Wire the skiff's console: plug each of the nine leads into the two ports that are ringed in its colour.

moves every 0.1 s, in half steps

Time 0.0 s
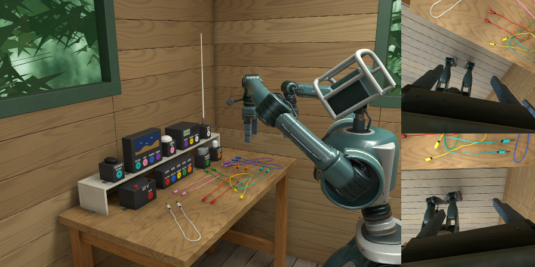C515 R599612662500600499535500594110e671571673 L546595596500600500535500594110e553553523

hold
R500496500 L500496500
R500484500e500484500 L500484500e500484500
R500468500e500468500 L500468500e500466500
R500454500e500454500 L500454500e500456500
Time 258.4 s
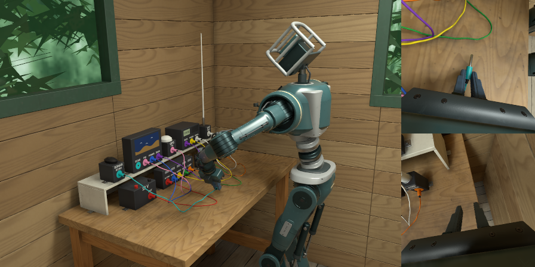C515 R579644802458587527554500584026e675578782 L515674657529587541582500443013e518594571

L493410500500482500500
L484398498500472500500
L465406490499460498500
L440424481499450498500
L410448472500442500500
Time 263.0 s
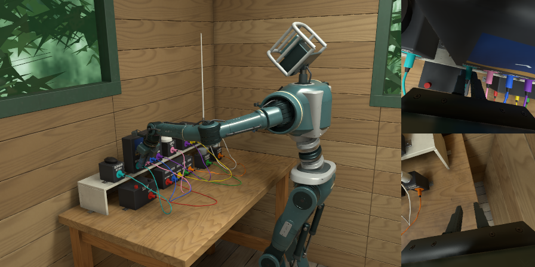C515 R579644802458587527554500584026e675578782 L425642650460588525553500585013e506589591

L498500504
L501500502503500505514
hold
hold
hold
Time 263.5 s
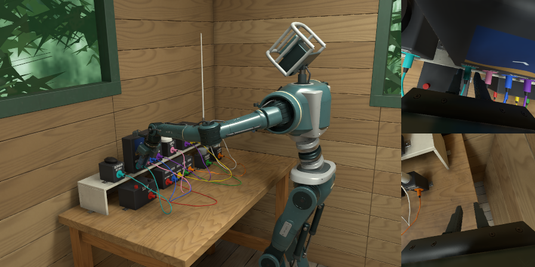C515 R579644802458587527554500584026e675578782 L425642651458587526553500585027e506589590

L501500497
L504496495
L512490492
L525480486
L539476479
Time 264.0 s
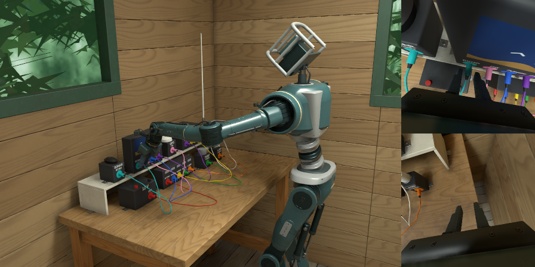C515 R579644802458587527554500584026e675578782 L428640649458587526553500585027e508588586

L558482472e527482442
L575492468e538478430
L589506468
L598516467500502500500
L604522469
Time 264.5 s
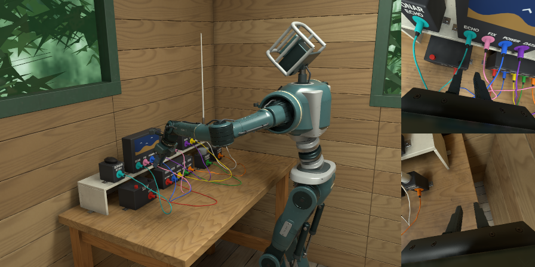C515 R579644802458587527554500584026e675578782 L448639641457586526553500585027e518583569

L602522470
L594522472
L581518474501502497500
L557514482
L534508490
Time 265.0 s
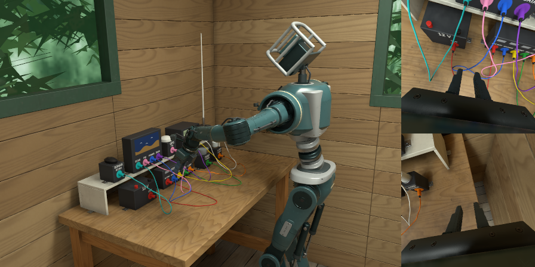C515 R579644802458587527554500584026e675578782 L470644634458587527554500584027e529579557

L517504496
hold
hold
hold
hold
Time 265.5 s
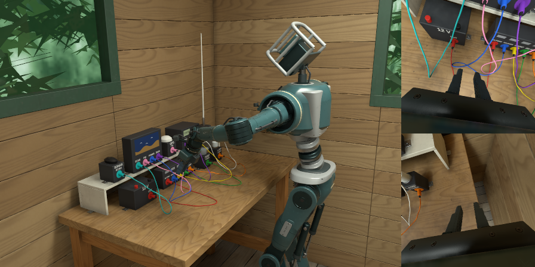C515 R579644802458587527554500584026e675578782 L472644634458587527554500584027e530578556

hold
hold
hold
hold
hold
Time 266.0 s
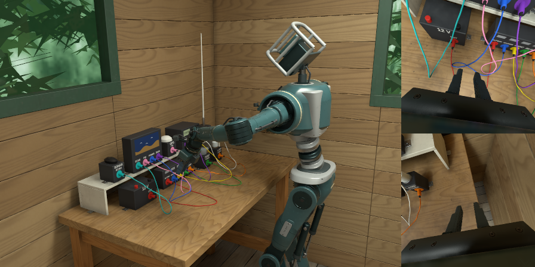C515 R579644802458587527554500584026e675578782 L472644634458587527554500584027e530578556

done
